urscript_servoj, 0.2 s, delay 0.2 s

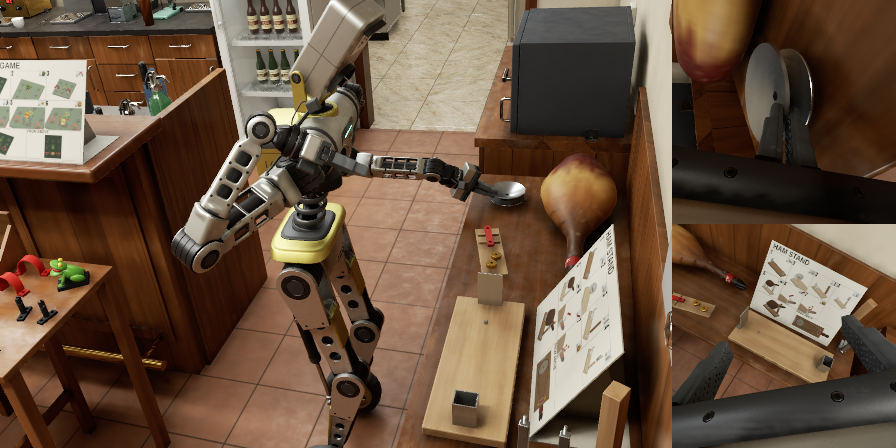R joints 113 126 -38 142 -51 83 -12, 212 -331 493, 83 17 -52, 43 -80 42, 110. L joints -16 25 2 107 -7 -35 127, 456 380 40, 84 23 -49, -47 -13 -87, 5. Torso joints 473. Base. Camera 531 -1510 1122, -26 81 -53, 97 24 -11
servoj([1.9697, 2.2057, -0.6671, 2.4784, -0.8975, 1.4505, -0.2131]) # right
rq_move(0) # right
servoj([-0.2864, 0.4331, 0.0419, 1.8609, -0.1254, -0.6026, 2.2177]) # left
rq_move(244) # left
set_torso([0.473])
set_base([0.000, 0.000, 0.0000])

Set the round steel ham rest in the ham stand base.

servoj([1.9727, 2.2090, -0.6707, 2.4794, -0.8971, 1.4503, -0.2159]) # right
servoj([-0.3197, 0.5714, -0.0048, 2.1142, 0.0005, -0.7564, 2.1908]) # left
rq_move(255) # left
